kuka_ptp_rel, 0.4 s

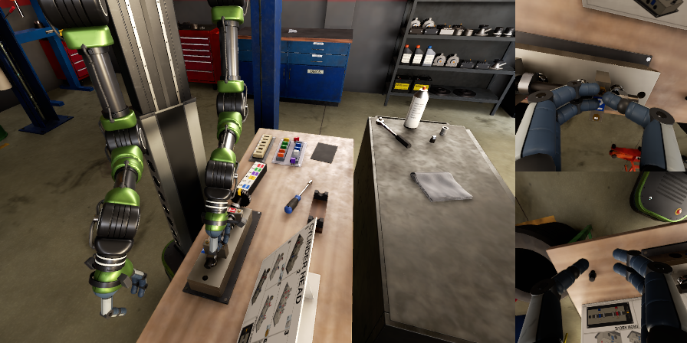R joints 24 -3 99 -27 -66 -135, 441 -432 942, 0 1 -100, -43 90 1, 35, tips 0 -27 146, 12 25 147, -12 25 147. L joints -44 13 76 9 -50 166, 452 -159 920, 0 0 -100, 58 -82 0, 3, tips 0 10 130, 12 -11 131, -12 -9 131. Torso joints 804. Base. Camera 907 -402 1599, -59 52 -62, 68 73 -2

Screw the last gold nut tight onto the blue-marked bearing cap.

R: PTP_REL {A1 -0.06, A2 0.00, A3 0.02, A4 -0.04, A5 -0.04, A6 0.05}
R: GRIP(34.8)
L: PTP_REL {A1 2.31, A2 1.82, A3 -2.22, A4 13.58, A5 -6.74, A6 -24.49}
L: GRIP(0.0)
L: SET_thumb({thumb_x 0.0, thumb_y -5.2, thumb_z -4.6})
L: SET_index({index_x 0.0, index_y 5.7, index_z -3.2})
L: SET_middle({middle_x 0.0, middle_y 3.7, middle_z -2.9})
